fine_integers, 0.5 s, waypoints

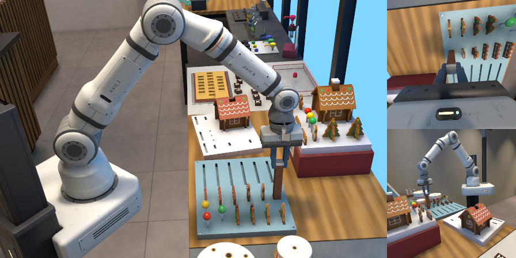R 440 -404 131, 0 0 -100, -65 76 0, 22. Base. Camera -428 -853 874, 63 56 -54, 64 -77 -6
44021,-40448,13146,10941,-29444,14,2190,0,0,0

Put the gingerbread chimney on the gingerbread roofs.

43986,-40442,15952,10945,-29463,35,1582,-5,0,0
